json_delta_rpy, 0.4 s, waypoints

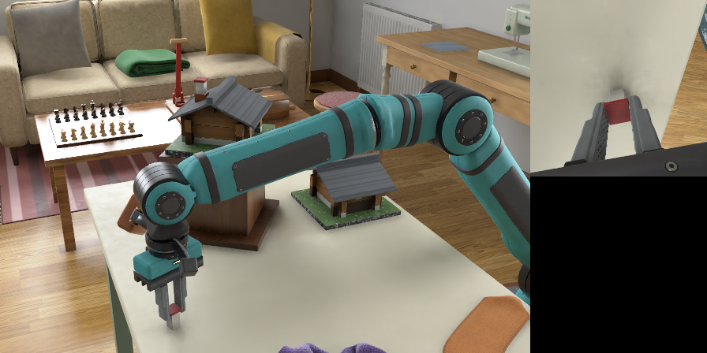R 962 211 39, 0 0 -100, 82 58 0, 23. Base. Camera 945 1125 713, -14 -89 -42, -99 16 0

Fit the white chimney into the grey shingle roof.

{"arm": {"position": {"x": -7.4, "y": -0.7, "z": 32.5}, "rotation": {"roll": 0.1, "pitch": -0.1, "yaw": 0.1}, "grip": 0.00}, "base": {"forward": 0.1, "left": 0.6, "turn_left": 0.0}}
